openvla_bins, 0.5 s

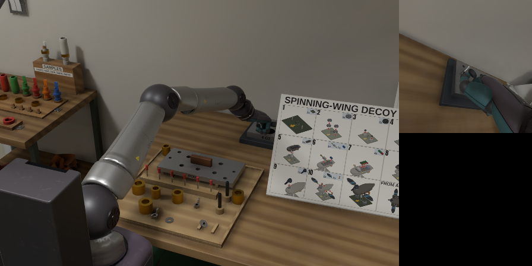R 188 16 1811, 7 85 53, 73 -41 56, 0, tips 51 87 77, 14 99 124, 4 93 125, -10 40 58, -14 32 65. Base. Camera 943, -1 -87 -49

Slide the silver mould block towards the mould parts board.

123 127 130 128 128 128 0 128 128 128 128 128 128 127 120 128 128 128 128 128 128 128 128 128 128
